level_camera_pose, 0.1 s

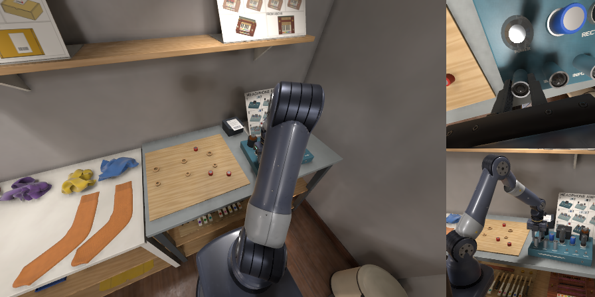R 210 622 528, 0 100 0, 94 0 35, 27. Base. Camera 1567, 0 72 70, 100 0 0
R552656382500600500594500535027 B500500500

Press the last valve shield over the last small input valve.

R552657382500600500594500535016
